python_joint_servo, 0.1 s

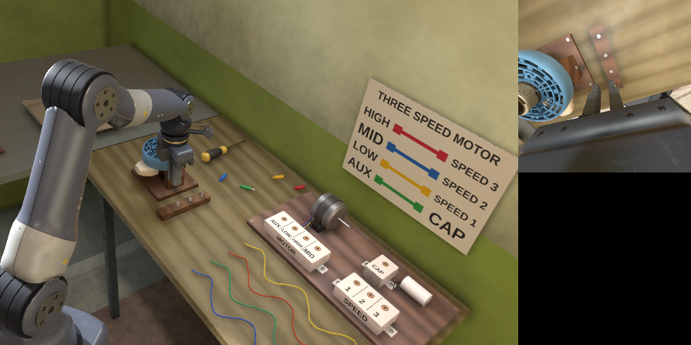R joints 14 35 77 0 67 31, 537 -116 104, 2 -1 -100, -70 -72 0, 16. Torso joints 411. Base. Camera -387 -394 869, 80 5 -60, 17 -98 14
arm.servo_j([0.237, 0.615, 1.338, -0.008, 1.168, 0.538])
arm.gripper.move(0.016)
torso.move(0.411)
base.move(0.000, 0.000, 0.000)

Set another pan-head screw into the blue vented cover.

arm.servo_j([0.259, 0.637, 1.398, -0.010, 1.087, 0.604])
